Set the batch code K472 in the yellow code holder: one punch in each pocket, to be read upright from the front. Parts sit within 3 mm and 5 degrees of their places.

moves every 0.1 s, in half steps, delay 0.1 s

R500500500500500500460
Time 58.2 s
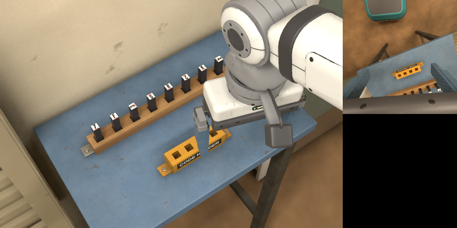C557 R518639328500600501404500474110e571566254

R499502507500500500460
R498508519500500500460
R494518541500498500460
R491528564500496500460
R488536584500494500460
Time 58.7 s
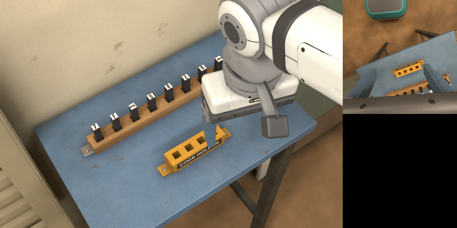C557 R517641334500600500404500473080e569566257

R486542596500490500460
R485544600500488500462
R486546603500488500500
R486546603502488501500
R485546600502486501500
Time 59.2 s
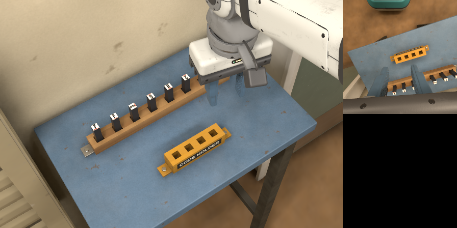C557 R514652358500600499407500464035e558570277

R487548599503486500500
R487550599501486498500
R487552599500486500500
R485554597500486500500
R486560593502486501500
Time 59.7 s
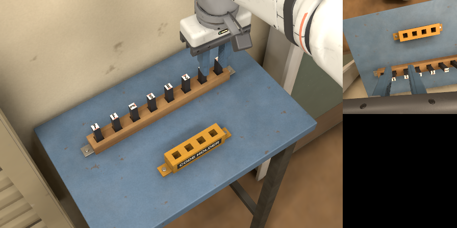C557 R510665383500600499412499453028e550581300

R487566589503488500500
R490570578503490500500
R491574564
R494566541502498501500
R498548519
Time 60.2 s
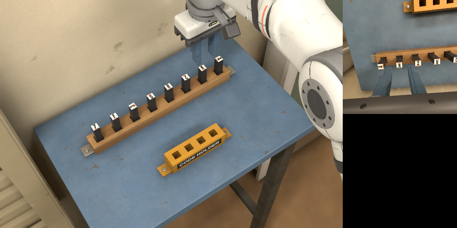C557 R507682403500600500416500446028e544597320

R499524504
R498508499
hold
R500500500
hold
R500502500
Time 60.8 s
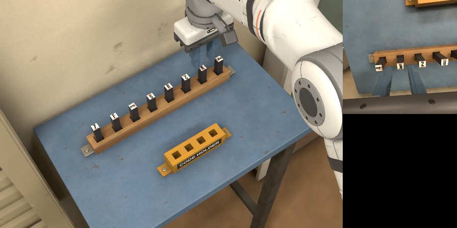C557 R507687404500600500416500446028e543601323

R500508500500498500500
R498520499
R498536499
R497546498
R498540499500498500500
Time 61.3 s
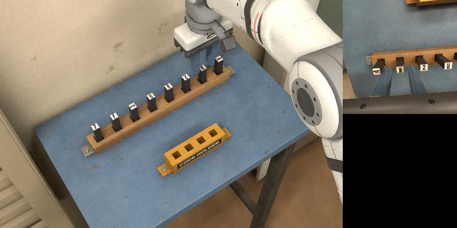C557 R507692404500600500416500445028e542602324

R498526499
R500512500
hold
hold
R500498500500500500472
hold
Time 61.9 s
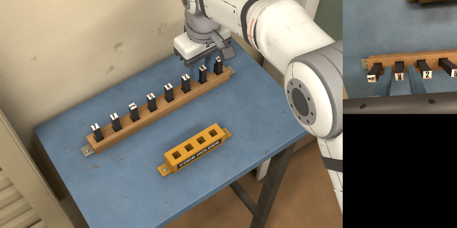C557 R507697404500600500417500445028e541604325

hold
hold
hold
hold
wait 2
R500486500
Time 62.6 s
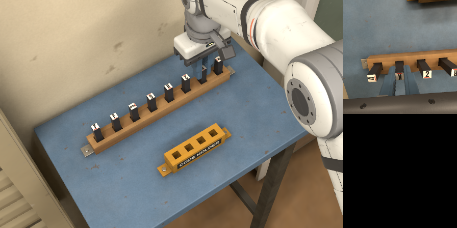C557 R507697404500600500417500445013e541604325

R501468498
R500440497
R497422490
R488420463
R479438433
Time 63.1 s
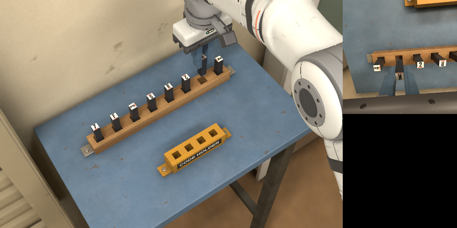C557 R506685403500600500417500445013e542601322

R471462407
R468480394
R468494389498502499500
R466498387
R466502387
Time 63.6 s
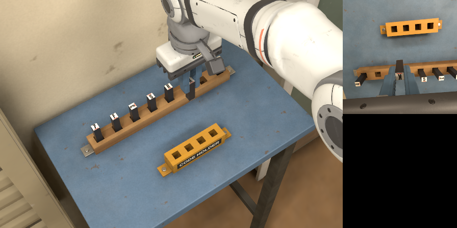C557 R499678378500600501416501445013e543587306

R467510393
R473526411
R482542435
R490544467
R497536488
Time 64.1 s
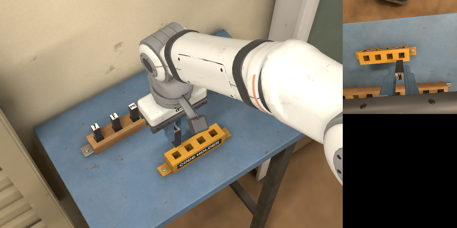C557 R492685356501600500416501445013e542580293

R500522497
R500508500
hold
hold
hold
R502502501
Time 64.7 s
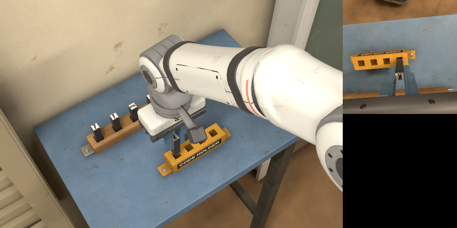C557 R492688356500600500416500446013e540581294

R503506500
R503510500
R500510500
R500512500
R500512500
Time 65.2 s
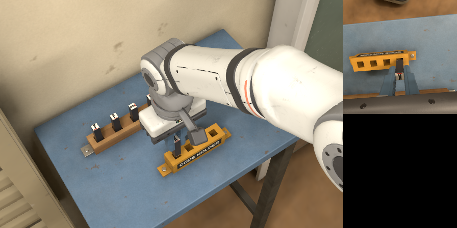C557 R492690356500600500416500446013e540581295

R501512498
R500510500
R500510500
R500510500
R500512500
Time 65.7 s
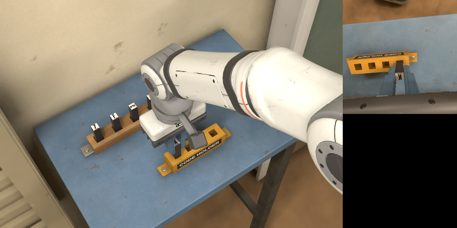C557 R492693356500600500416500446013e539582296

R500512500
R500512500
R500508500
R500504500
hold
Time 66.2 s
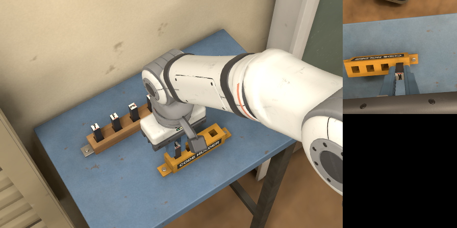C557 R492696356500600500416500446013e538583297

hold
R500502500499500502510
R500502500499500502507
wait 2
R500492500
R500478500
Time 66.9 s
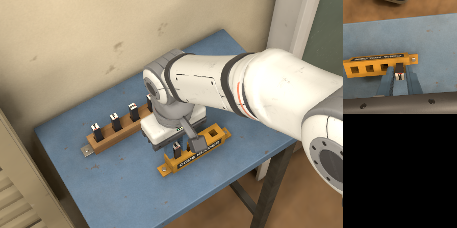C557 R492697356500600499416499446020e538583297

R502462504
R505450509
R515452532500500500508
R528466562
R538486588
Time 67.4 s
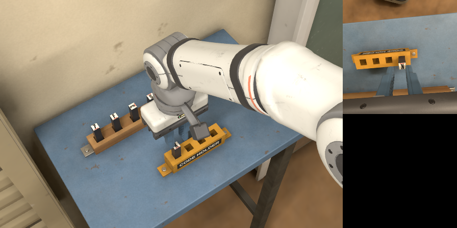C557 R493687359499600500416499445022e541581295

R543496602
R546498604
R547500605
R547500605
R546502607
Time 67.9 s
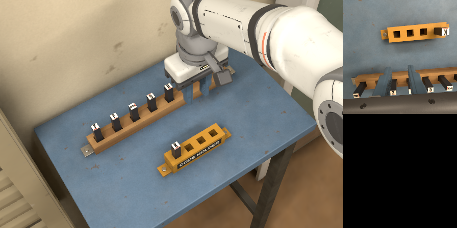C557 R504685383500600499416499446028e543588309

R544504603
R542510596
R533514574503500500500
R522518547
R508514522
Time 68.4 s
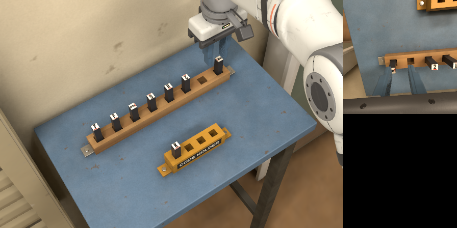C557 R515687407500600499416499446028e546601324

R502508507
R502502501
hold
hold
R498506499
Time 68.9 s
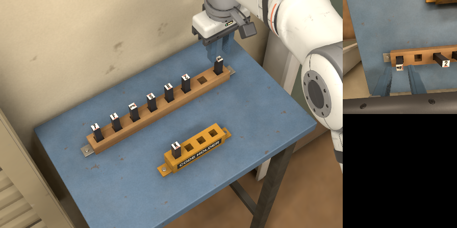C557 R516689410500600500416500445028e546604327

R498514499
R500528500
R500536500
R501532498
R500520500
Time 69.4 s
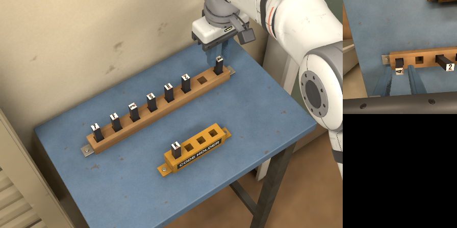C557 R516694410500600500416500445028e546605328

R501510498
hold
hold
R500498500500498500472
hold
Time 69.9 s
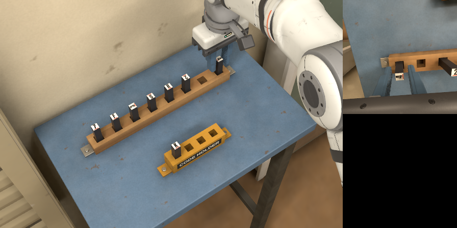C557 R516697410500600500416500445028e546606328

R500500500500500500500
hold
hold
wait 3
R500488500
R500472500
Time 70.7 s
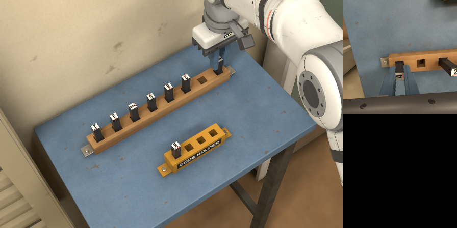C557 R516697410500600500416500445013e546606328

R498444499
R498424493500494500500
R489422471500476500500
R482436445500452500500
R473458421500428500500
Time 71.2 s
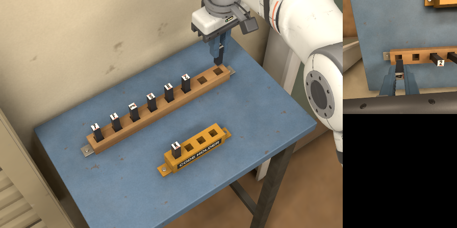C557 R515684408500600500420500440013e547601324

R469476410500412500500
R467490406497404500500
R465496405497402500500
R467498403499400502500
R468500401500402500500
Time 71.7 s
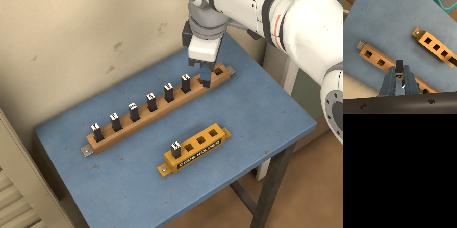C557 R507678386500600500482500402013e546587308

R468504401500408500500
R467514406500418500500
R473530423499446502500
R482544448497474500500
R490546474
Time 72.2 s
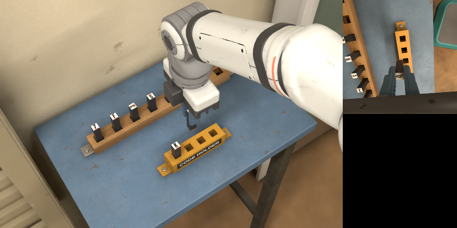C557 R499681363500600501552501415013e545579294

R496536492500498500500
R500518497
hold
R500500500
hold
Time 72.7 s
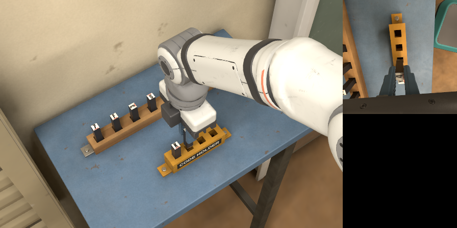C557 R498689360500600500555500416013e543580295

hold
R500502500
R500506500500500497500
R503510500
R500512500
R500512500
R500512500
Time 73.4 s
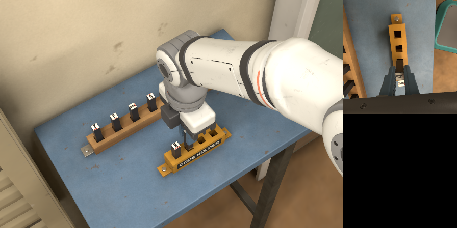C557 R498691360501600500555499416013e542581296

R501510498
R500510500
R500510500
R500512500
R500512500
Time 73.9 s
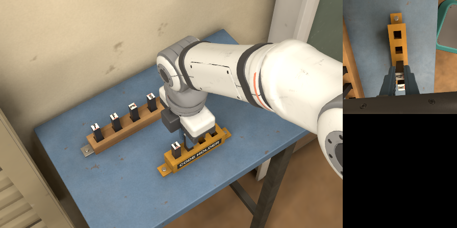C557 R498694360501600500555499416013e541582297

R500512500
R500510500
R500508500
hold
hold
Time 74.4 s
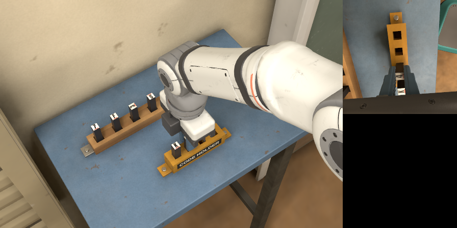C557 R498696360501600500555499416013e541583298

R500500500
hold
hold
hold
R500500500500500500515
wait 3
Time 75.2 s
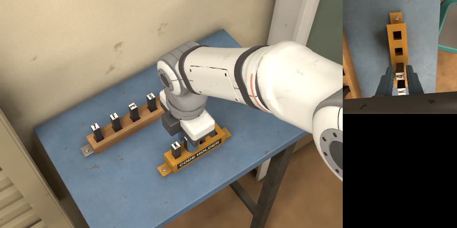C557 R498696360501600500555499416027e541583298

R500496500
R500486500
R499472502
R492456501
R476450504
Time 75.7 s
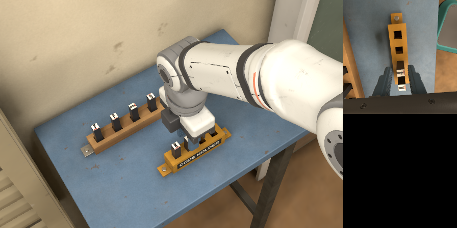C557 R498693360501600500555499416028e541582297

R444462510
R415480515500502500500
R394494519
R388498520
R387500518
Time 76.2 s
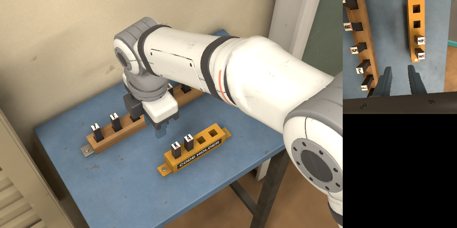C557 R480686363501600500554499416028e535586299

R388504519
R394508519
R409514516
R439518510
R466518504
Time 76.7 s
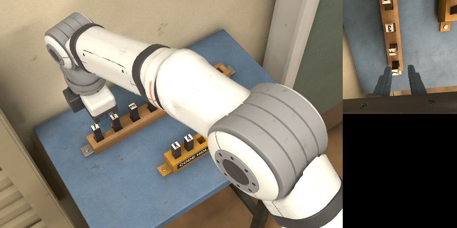C557 R454688368501600500554499416028e519600306

R489510501
hold
hold
hold
R501506498
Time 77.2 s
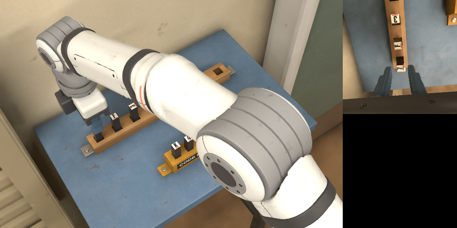C557 R451689368501600500554499416028e516604307

R501514498499498502500
R501526498
R501534498
R500530497
R498520499
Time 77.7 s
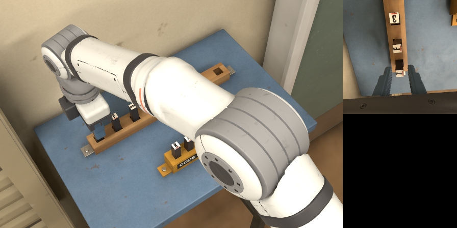C557 R452695368500600499555499416028e515605308

R500510500
hold
hold
R500498500502500501472
hold
R500498500500500500500
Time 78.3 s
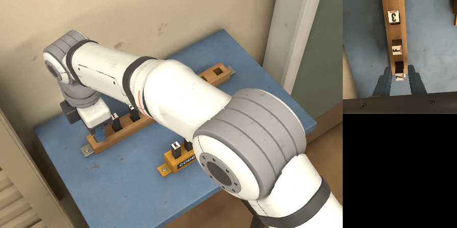C557 R451697368500600500555500416028e515606308

hold
R500500500
hold
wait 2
R500488500
R500470500
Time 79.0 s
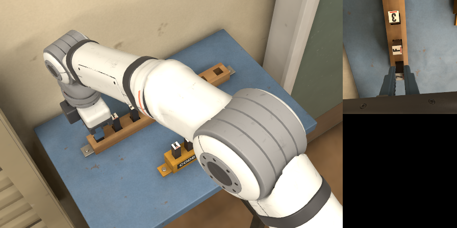C557 R451697368500600500555500416013e515606308

R500440500
R506418499
R524410498
R549420495
R579444493
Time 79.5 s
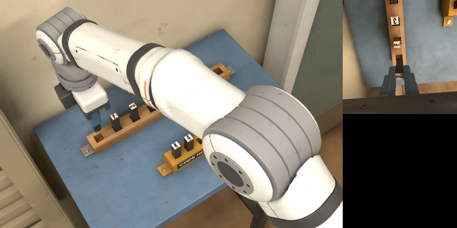C557 R453682368500600500555500416013e518600306

R599466493
R612486493
R613494492
R614498490
R611502490
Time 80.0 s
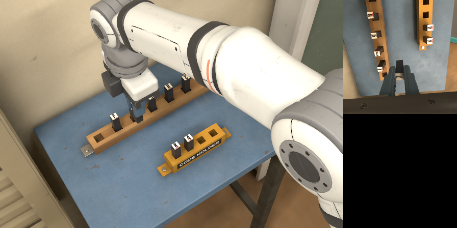C557 R477674366499600500555500416013e534586299

R610512492
R600526492
R572548495
R541562496
R516558499
